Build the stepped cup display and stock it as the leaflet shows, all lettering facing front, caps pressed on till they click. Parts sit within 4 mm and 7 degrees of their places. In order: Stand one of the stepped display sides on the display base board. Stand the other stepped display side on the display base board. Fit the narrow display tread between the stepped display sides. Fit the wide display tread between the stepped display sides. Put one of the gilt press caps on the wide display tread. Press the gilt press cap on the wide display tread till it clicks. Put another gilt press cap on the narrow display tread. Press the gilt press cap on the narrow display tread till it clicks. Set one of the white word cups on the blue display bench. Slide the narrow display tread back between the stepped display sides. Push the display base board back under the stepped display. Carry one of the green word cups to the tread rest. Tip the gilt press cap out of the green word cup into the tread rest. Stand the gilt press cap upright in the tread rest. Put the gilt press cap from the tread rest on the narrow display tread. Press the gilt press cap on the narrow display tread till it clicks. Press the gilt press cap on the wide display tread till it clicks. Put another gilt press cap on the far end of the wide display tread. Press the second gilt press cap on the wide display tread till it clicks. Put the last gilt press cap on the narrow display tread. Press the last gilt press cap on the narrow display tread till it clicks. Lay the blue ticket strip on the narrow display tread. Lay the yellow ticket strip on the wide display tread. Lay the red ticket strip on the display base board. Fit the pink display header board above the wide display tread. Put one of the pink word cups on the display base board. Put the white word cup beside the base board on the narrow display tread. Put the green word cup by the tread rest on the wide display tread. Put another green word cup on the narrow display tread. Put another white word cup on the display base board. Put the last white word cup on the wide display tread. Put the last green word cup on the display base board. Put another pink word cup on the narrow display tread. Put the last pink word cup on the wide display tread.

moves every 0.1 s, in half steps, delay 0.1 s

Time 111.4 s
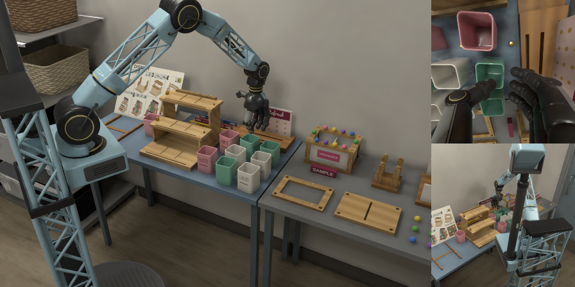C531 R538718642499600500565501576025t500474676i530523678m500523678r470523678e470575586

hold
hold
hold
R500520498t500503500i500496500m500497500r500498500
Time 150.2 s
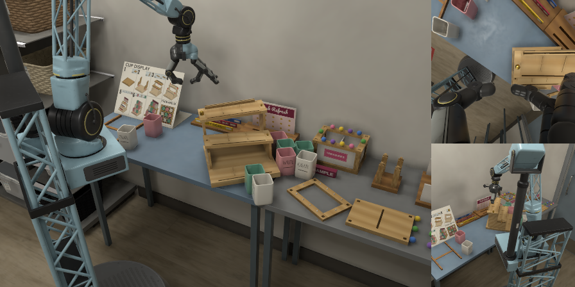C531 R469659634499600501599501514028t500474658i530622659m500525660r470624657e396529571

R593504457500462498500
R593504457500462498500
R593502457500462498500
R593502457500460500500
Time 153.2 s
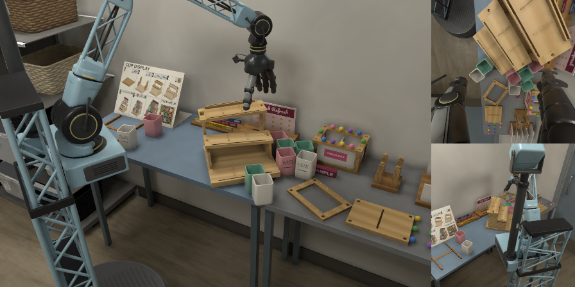C531 R536661603500600500551500586152t500410677i530590680m500586679r470591678e434543578

Rt500495496m500515492r500515492
Rt500508503m500515492
Rt500509503i500506497m500515492r500512494
Rt500512505i500506497r500506497
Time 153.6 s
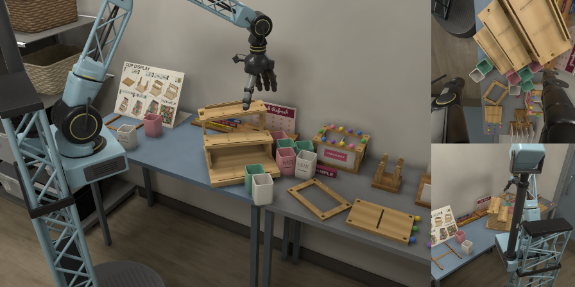C531 R536661603500600500551500586152t500408675i530592679m500600673r470602672e434543578

Ri500506497m500505498r500504498
Rt500506502i500506497m500502499
Rt500502500i500506496
Ri500506497
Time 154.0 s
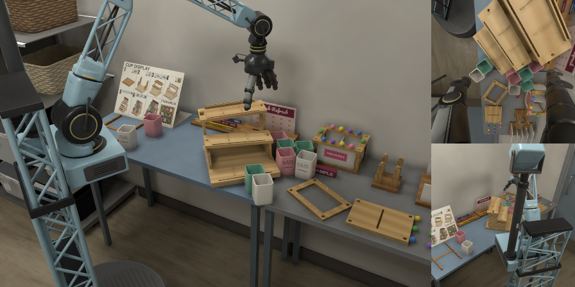C531 R536661603500600500551500586152t500420680i530598676m500609669r470608669e434543578

Ri500506496
Rt500501500i500506497
Ri500506496
Rt500502500i500506496
Ri500506496
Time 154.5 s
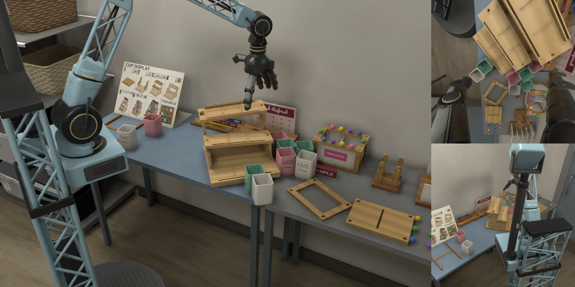C531 R536661603500600500551500586152t500421680i530602674m500609669r470609669e434543578

R489506493500494498500t500502500i500505496
R476516485502484498500t500502501i500504497
R458526476503474495500t500502501
R449532467503468495500
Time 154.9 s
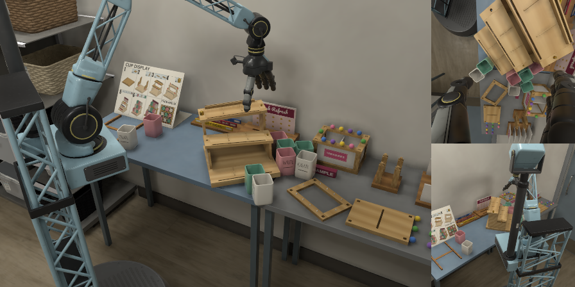C531 R532663601501600501544498590152t500423680i530608669m500609669r470609669e431541575

R440536464503464495500t500501500
R440536464503464495500
R441538466505464495500
R443538466505464495500
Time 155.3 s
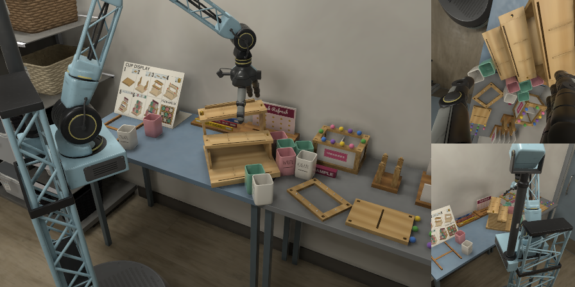C531 R522670595504600504523495597152t500425680i530609669m500609669r470609669e426537569

R449540469505464495500
R456540476506464497500
R463548483506470499500t500501500
R468560488506480499500
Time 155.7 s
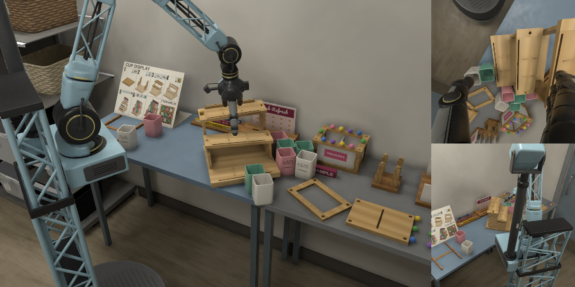C531 R511678589506599509496491599152t500425680i530609669m500609669r470609669e423534562

R475572497506490499500
R485582506506496501500t500501500e552524511
R494586515506498501500e564532513
R500586518508500501500t500501500e570536508
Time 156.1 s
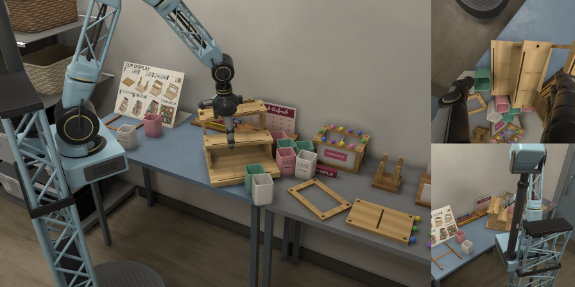C531 R506693588505599514486487598152t500426680i530609669m500609669r470609669e430537562

R500572518t500501500
R500556518504500499500t500501500
R501540520t500502500
R500530518502500500500
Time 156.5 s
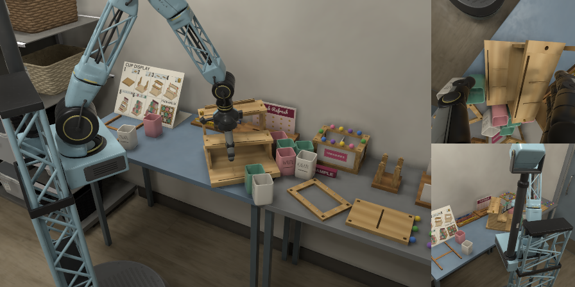C531 R506708592504598518485483597152t500427681i530609669m500609669r470609669e443544564

R500520514t500502500
R499512510t500502500
R499506504t500502500
Rt500502500
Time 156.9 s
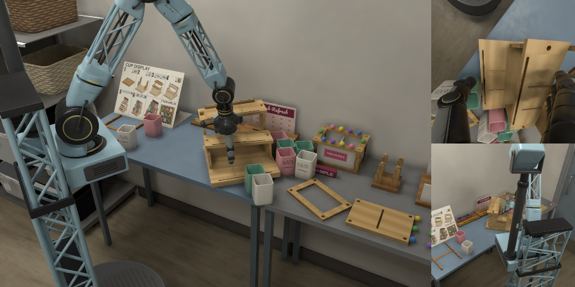C531 R506713595504598518485482597152t500430681i530609669m500609669r470609669e447547565

Rt500503500
hold
Rt500493498
Rt500491496
